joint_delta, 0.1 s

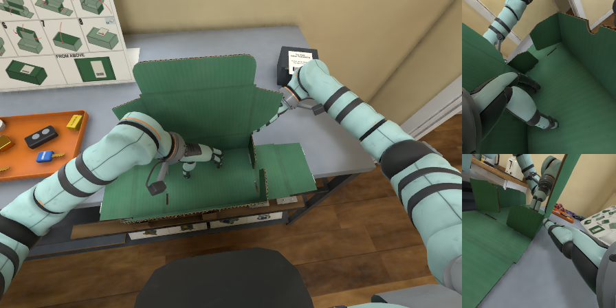R joints 52 42 -35 74 145 -107 -24, 475 -150 823, -40 22 -89, -1 97 25, 25, tips 45 88 63, 23 121 81, 3 129 85. L joints 45 34 -42 122 82 -91 25, 391 16 834, 1 0 -100, -27 96 -1, 68, tips 12 1 104, 17 -80 105, 3 -79 104. Torso joints 199. Base. Head -8 50. Camera 159 -12 1302, 49 -9 -86, -14 -99 2

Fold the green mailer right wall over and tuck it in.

R501501500503502500503501t501500500i500500500m500500500 L490498499494492507487499t500499500i500500500m500500501 B500500500
